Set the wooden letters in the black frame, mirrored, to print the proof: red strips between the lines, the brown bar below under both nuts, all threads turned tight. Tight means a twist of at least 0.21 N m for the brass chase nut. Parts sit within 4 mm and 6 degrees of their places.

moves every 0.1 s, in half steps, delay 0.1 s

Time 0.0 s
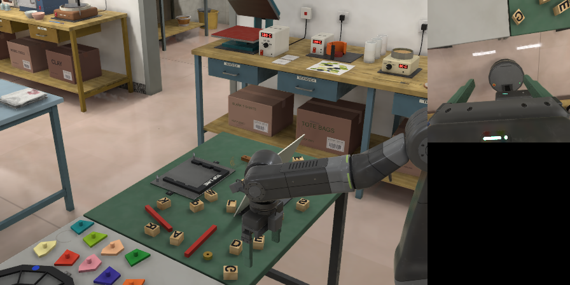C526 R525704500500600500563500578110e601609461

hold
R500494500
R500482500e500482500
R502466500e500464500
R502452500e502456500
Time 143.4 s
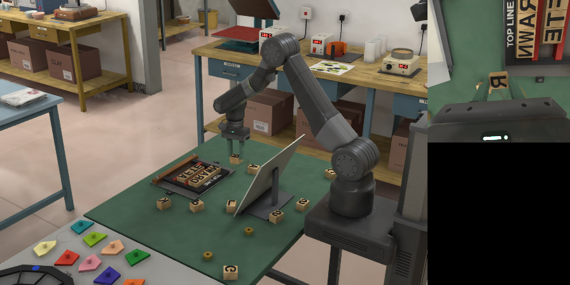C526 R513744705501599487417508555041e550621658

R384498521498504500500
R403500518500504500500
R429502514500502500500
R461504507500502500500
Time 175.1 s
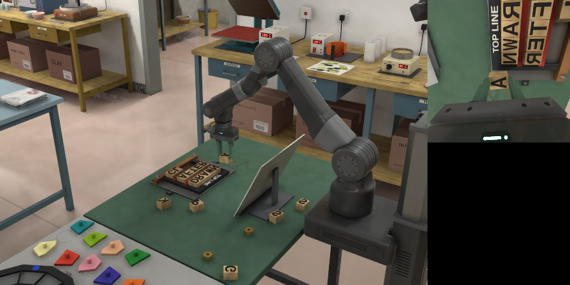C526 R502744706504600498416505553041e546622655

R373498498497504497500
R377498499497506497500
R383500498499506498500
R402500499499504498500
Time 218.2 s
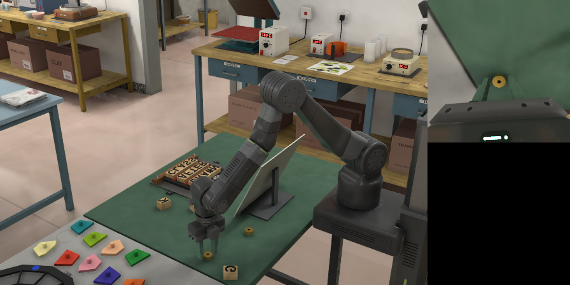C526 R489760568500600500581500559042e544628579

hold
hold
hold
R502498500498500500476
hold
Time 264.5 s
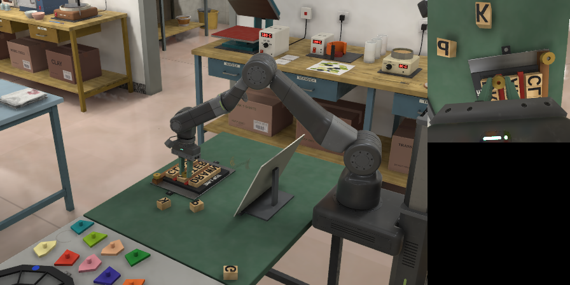C526 R466748679495599491417500556027e534634646

R513498633501408502500
R513498633502408500500
R513500631502408500500
R512500627500412500500
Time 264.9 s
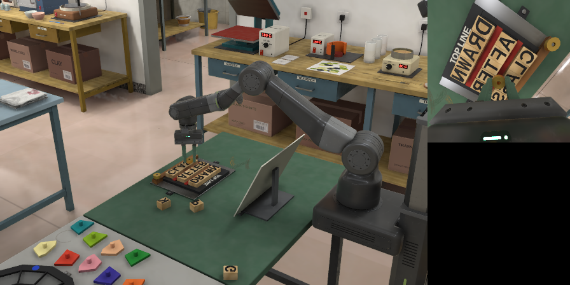C526 R469748708501599489400500490027e533647663

R510500610500424500500
R508502584501440502500
R507504549501464502500
R504508519502484500500
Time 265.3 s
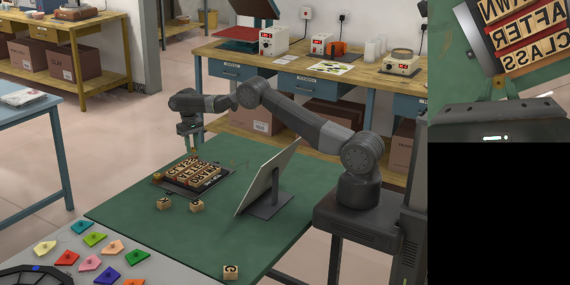C526 R471748732507599491421500438027e532664675

R501508504
R500504500
hold
hold
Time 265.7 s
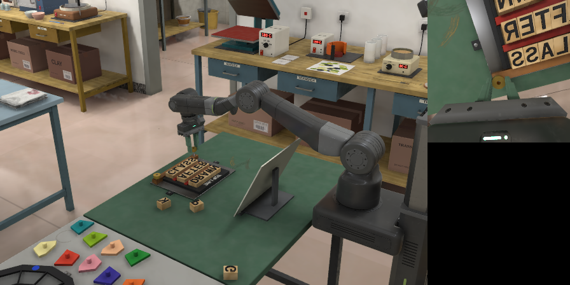C526 R471750735507599493426500433027e531668677

hold
hold
R501498496
hold
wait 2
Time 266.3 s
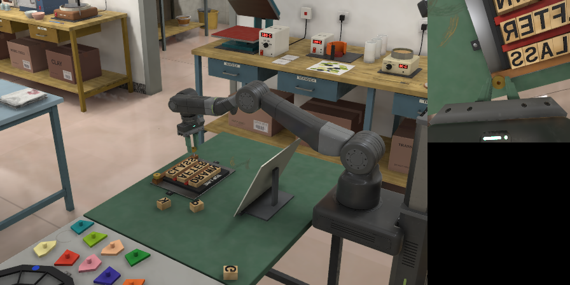C526 R471750735507599493426500433027e531667677

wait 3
R503502497
R505506497
R505506497498500500500
R502504499
R500504498
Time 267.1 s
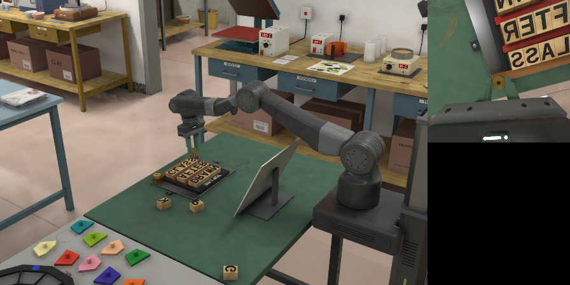C526 R471751735507599492426500433027e531668677

R502504499
hold
hold
hold
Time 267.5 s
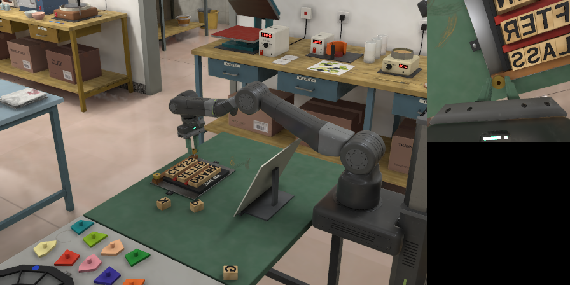C526 R471752735507599492426500433027e531669677

hold
R500502498
R500506498
R502508499
R502506499500500502511
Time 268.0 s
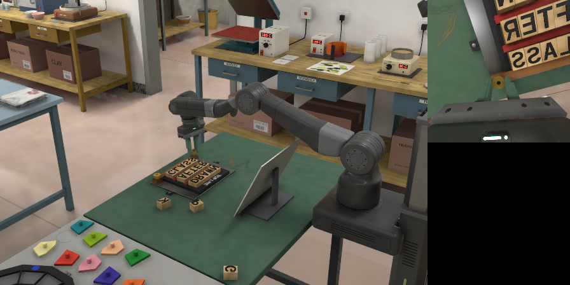C526 R471753735507599492426500433027e531669677

hold
hold
hold
hold
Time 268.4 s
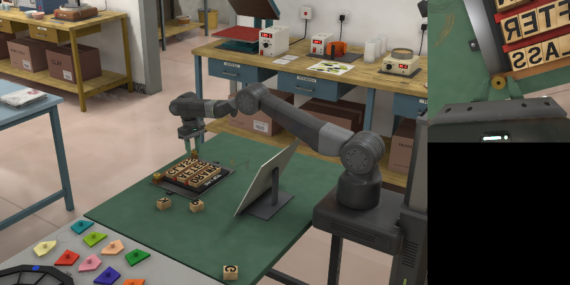C526 R471754735507599492426499433038e531669677

hold
R502498499502500500500
R502498499505500503500
R500496498508500508500
R500496498510500509500
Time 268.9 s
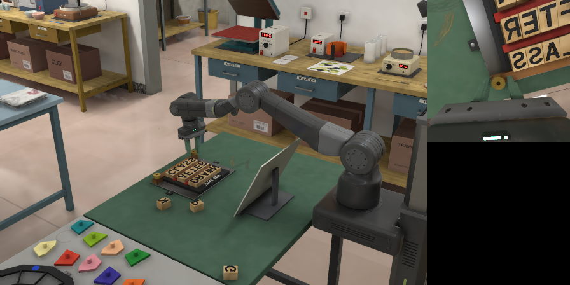C526 R471755735505600494426500433038e531667677

R502496499508500508500
R502498499507500506478
hold
hold
